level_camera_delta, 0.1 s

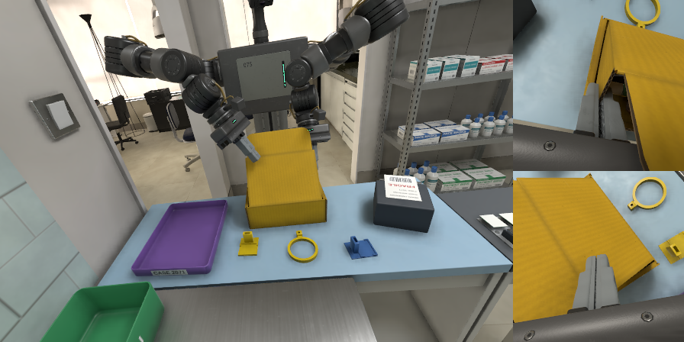R -44 268 560, 52 84 -14, -41 9 -91, 0. L 122 345 599, -2 84 -54, -100 -1 1, 3. Base. Camera 464, -7 49 87, 99 14 0

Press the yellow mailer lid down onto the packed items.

R520509491502480497505 L500500500500500500502 B500500500
